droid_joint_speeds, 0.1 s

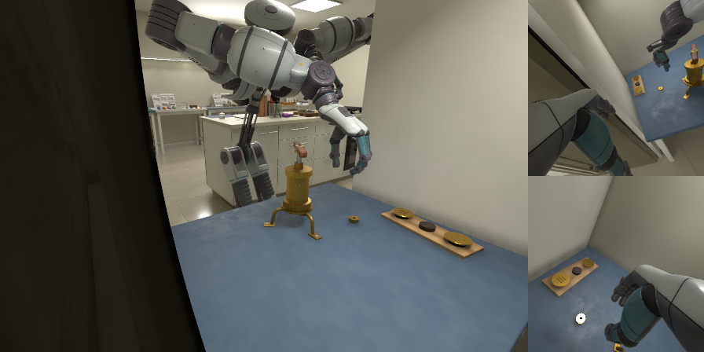R joints -41 119 47 110 61 -52 72, 726 -360 193, -1 1 -100, 98 -19 -1, 46, tips 22 25 153, 33 91 154, 9 92 154. L joints 140 28 -94 144 81 -90 116, 416 -27 360, 0 0 -100, -100 0 0, 119, tips 21 13 152, 30 -130 154, 6 -130 154. Torso joints 509. Base. Camera 1041 -1027 398, -65 68 -33, 72 69 1

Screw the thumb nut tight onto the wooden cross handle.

[-0.37, 0.42, 0.02, -0.14, -0.36, -0.30, 1.17, 0.61, 0.000, 0.000, 0.000, 0.000, 0.000, 0.000, 0.000, 0.000, 0.000, 0.05, 0.00, 0.05, -0.01, 0.05, -0.02, -0.02, 0.00, 0.000, 0.000, 0.000, 0.000, 0.000, 0.000, 0.000, 0.000, 0.000, -0.017, 0.000, 0.000, 0.00]
